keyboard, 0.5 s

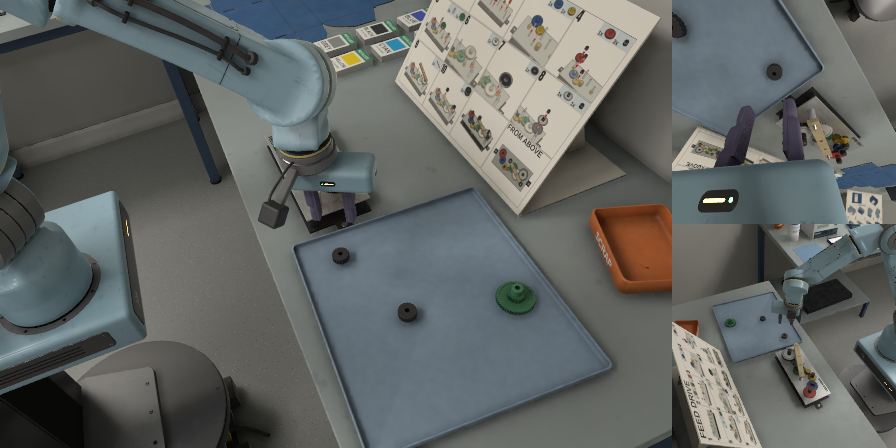R -80 483 477, 2 100 0, -98 2 20, 34. Base. Camera 589, -9 73 68, 99 12 0

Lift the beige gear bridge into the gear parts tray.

> a15 r9 w75 q6 x9
